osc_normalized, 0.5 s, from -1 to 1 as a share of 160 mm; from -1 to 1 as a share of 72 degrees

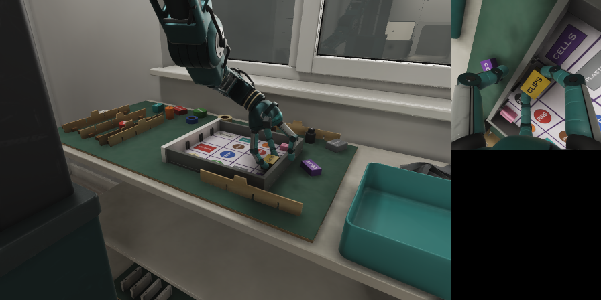R 512 -38 49, 0 -38 -93, 0 93 -38, 60, tips 0 -42 152, 33 19 154, -29 17 153. Base. Camera -161 -275 407, 77 46 -43, 52 -86 1

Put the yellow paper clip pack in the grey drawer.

[0.001, 0.002, -0.005, 0.000, 0.000, 0.000, 0.11, 0.000, 0.005, 0.000, 0.056, 0.032, 0.003, -0.070, 0.039, 0.005, 0.000, 0.000, 0.000]
